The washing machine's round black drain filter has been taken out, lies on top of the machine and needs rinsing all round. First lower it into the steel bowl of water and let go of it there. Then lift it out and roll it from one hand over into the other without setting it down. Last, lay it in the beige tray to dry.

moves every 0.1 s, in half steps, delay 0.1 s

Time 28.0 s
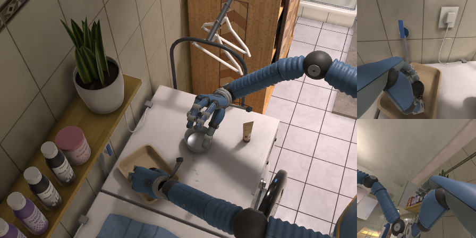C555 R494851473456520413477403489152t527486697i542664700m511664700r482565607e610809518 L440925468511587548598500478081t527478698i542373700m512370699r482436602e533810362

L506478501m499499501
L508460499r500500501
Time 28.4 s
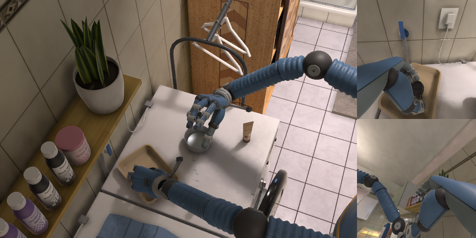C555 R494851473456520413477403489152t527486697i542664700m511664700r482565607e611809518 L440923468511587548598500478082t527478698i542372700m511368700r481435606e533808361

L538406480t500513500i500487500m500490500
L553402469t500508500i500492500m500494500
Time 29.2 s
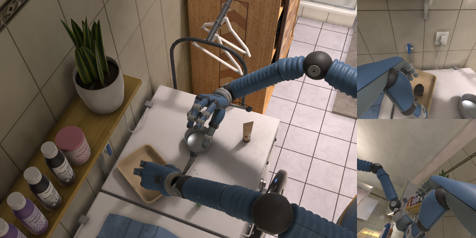C555 R495851473456520412477403489152t527486697i542664700m511664700r482565607e610809518 L455896457509587549598502480123t526499698i542351700m511351700r481435606e545772356

Lt501514499i500488500m500482500
Lt500511498
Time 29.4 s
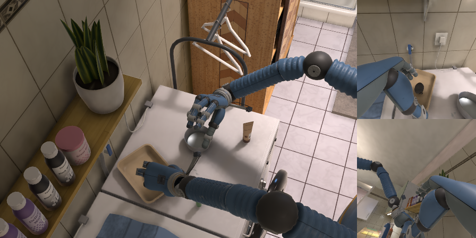C555 R494851473456520413477403489152t527486697i542664700m511664700r482565607e610809518 L458894455509587548598501479137t526507698i542343700m511344700r481435606e547768355

Li500495499
hold
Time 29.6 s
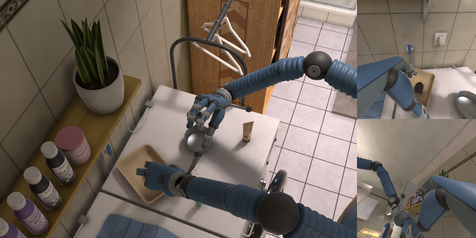C555 R494851473456520413477403489152t527486697i542664700m511664700r482565607e610809518 L458893455510587548598500479153t527514697i542337700m511333700r481435606e547768354

L506496499500500500500i500496499
hold
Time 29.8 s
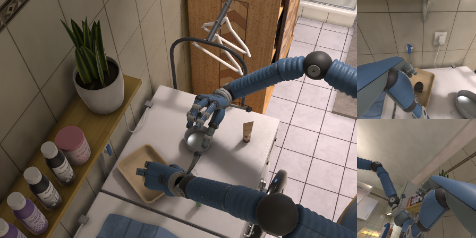C555 R494851473456520413477403490152t527486697i542664700m511664700r482565607e610809518 L458893455511587548598500478153t526517696i542334699m511332700r481435606e546768354

hold
hold
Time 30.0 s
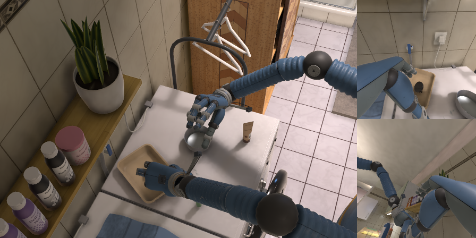C555 R494851473456520413477403489152t527486697i542664700m511664700r482565607e610809518 L459893455511587548598500478153t526517696i542333699m511332700r481435606e547768354

hold
hold
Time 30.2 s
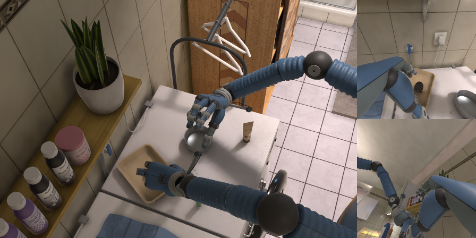C555 R494851473456520413477403489152t527486697i542664700m511664700r482565607e610809518 L459893455511587548598500478153t526517696i542334699m511332700r481435606e547768354

hold
hold
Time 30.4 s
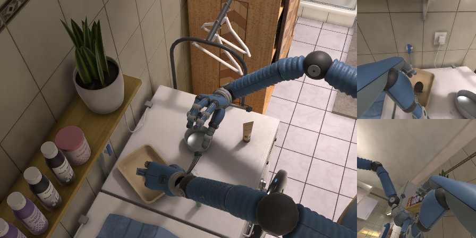C555 R494851473456520413477403489152t527486697i542664700m511664700r482565607e610809518 L459893455511587548598500478153t526517696i542334699m511332700r481435606e547768354

hold
hold
